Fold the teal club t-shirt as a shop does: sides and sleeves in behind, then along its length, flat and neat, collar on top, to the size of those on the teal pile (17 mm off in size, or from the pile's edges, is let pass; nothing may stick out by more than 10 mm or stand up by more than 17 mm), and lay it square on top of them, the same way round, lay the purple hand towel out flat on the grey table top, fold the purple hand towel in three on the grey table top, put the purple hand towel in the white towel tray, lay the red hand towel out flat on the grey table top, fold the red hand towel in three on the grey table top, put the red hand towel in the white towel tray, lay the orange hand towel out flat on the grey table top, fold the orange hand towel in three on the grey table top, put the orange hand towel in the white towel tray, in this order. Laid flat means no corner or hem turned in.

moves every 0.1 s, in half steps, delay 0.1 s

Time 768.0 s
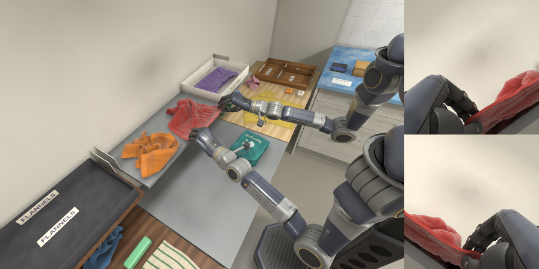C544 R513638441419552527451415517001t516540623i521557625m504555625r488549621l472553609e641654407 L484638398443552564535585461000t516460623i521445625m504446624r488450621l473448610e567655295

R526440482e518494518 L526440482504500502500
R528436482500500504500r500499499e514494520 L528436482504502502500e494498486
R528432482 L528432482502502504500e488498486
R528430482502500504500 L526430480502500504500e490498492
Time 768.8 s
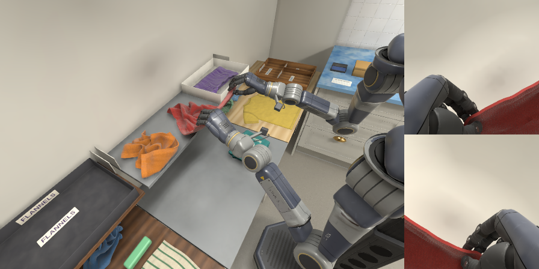C544 R524609434416547528455412515001t516540623i521557625m504555625r488549620l472553609e644651416 L495609391442547566532588464000t516460623i521445625m504446624r488450621l473448610e563654292

R522434486502500508500 L522434484506500506500
R522434486502500508500 L522434484506500506500
R522434486502500508500 L522432486506500506500
R520432484504500508500e478480544 L520432486506500506500
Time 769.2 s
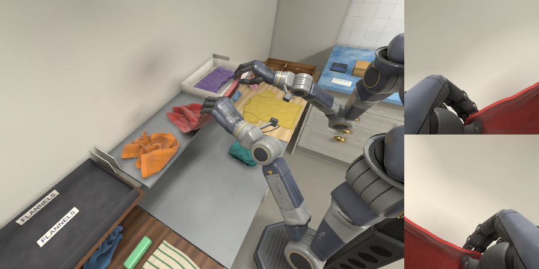C544 R528594431414542528460409514001t516540623i521557625m504555625r488549620l472553609e641649422 L500594388440542568528591468000t516460623i521445625m504446624r488450621l473448610e556652293

R520434486504500506500 L520434486506500504500
R520436486502500506500 L520436486506500504500
R520438486502500508500 L520438486506500506500e446476506
R522442486502500508500 L522442484506500506500e448474506
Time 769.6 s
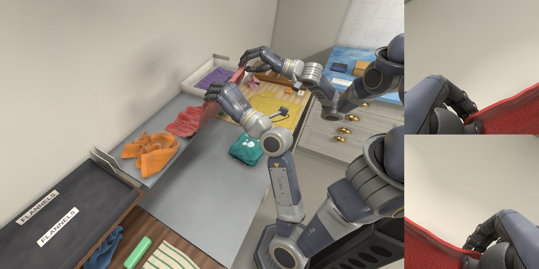C544 R532580428412537529465407512001t516540623i521557625m504555625r488549620l472553609e635644432 L504580385438537570524593472000t516460623i521445625m504446624r488450621l473448610e545648294

R522444486504500508500 L522446484506500504500e454474512
R522448484502500506500 L522448484506500504500e458474514
R522452484502500506500 L522452486504500504500e460472514
R522454486502502506500 L524454486504500504500e460470516
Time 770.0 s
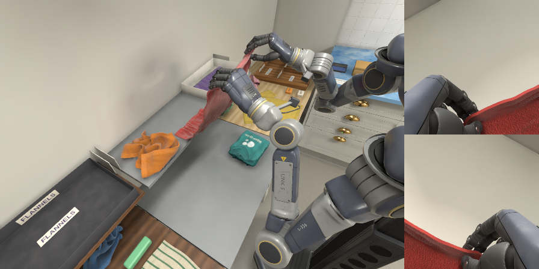C544 R537569426410533529469405510001t516540623i521557625m504555625r488549620l472553609e630637440 L508569382438533571522595476000t516460623i521445625m504446624r488450621l473448610e535642297

R524454486502500506500 L522454484504500504500
R524456484502500506500 L522456484504500504500
R524458484502500506500 L524458484504500504500
R522462484502500504500 L524460484504500504500
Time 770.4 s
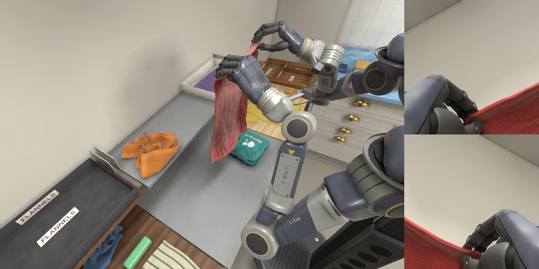C544 R541559423409528530473404509001t516540623i521557625m504555625r488549620l472553609e624631445 L513559379437529572519596478000t516460623i521445625m504446624r488450621l473448610e526635301

R524464484502500504500 L524464484504500504500
R524464484502500506500e480466522 L524466484504500504500
R522470484502500506500e484468518 L522470486504498504500
R514482490e490482510 L514482492
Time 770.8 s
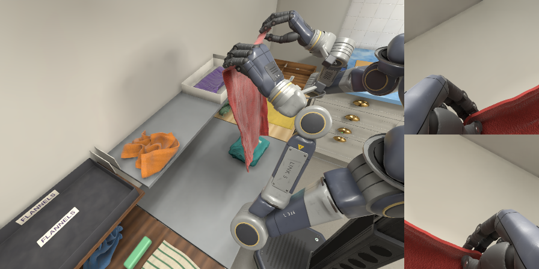C544 R546552420408525530477403508001t516540623i521557625m504555625r488549620l472553609e620623450 L517552376436525572516597481000t516460623i521445625m504446624r488450621l473448610e520628305

Re498496502 L506494496
hold
hold
hold
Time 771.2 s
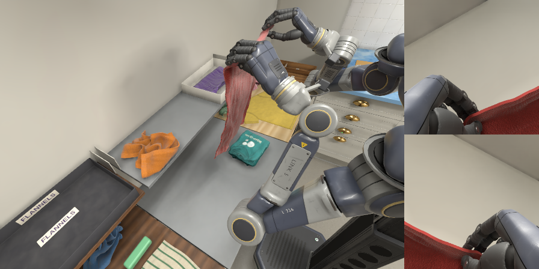C544 R546551419408524530477403508001t516540623i521557625m504555625r488549620l472553609e619623451 L517551376435525572516597482000t516460623i521445625m504446624r488450621l473448610e519628305

hold
hold
hold
hold
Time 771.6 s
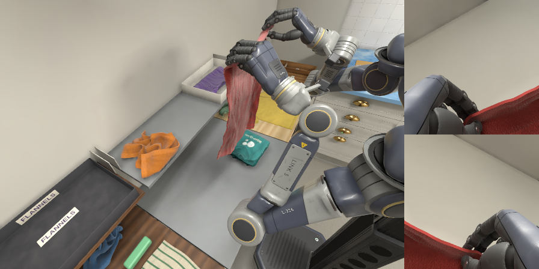C544 R546551419408524530477403508001t516540623i521557625m504555625r488549620l472553609e619623451 L517551376435525572516597482000t516460623i521445625m504446624r488450621l473448610e519628305

B495504500
B484511500
B473520500
B463527500
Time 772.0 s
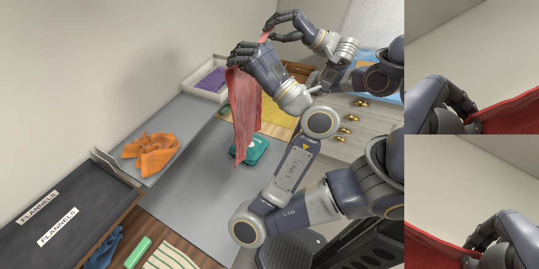C544 R549552412408525530477403509001t516540623i521557625m504555625r488549620l472553609e622622444 L521551369435525572516597481000t516460623i521445625m504446624r488450621l473448610e522628298

B457533499
B453535499
B453535500
L496502508500502500500 B456533500
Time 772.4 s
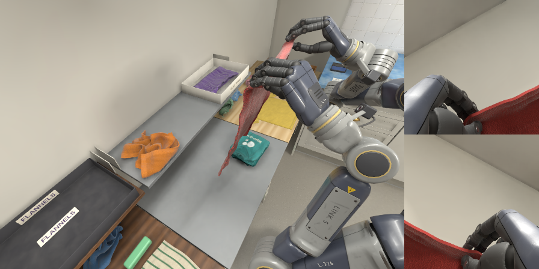C544 R558550387408524531477403507001t516540623i521557625m504555625r488549620l472553609e631622420 L529551344435524572516597482000t516460623i521445625m504446624r488450621l473448610e531627274

B462528499
B471521499
B482513500
B493506500
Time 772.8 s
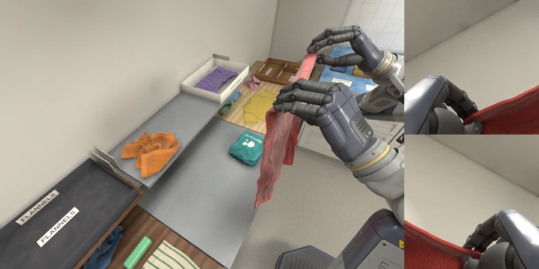C544 R564550371408524531477403508001t516540623i521557625m504555625r488549620l472553609e637623404 L535551328436524573516597482000t516460623i521445626m504446624r488450621l473448610e537628258

hold
hold
hold
hold
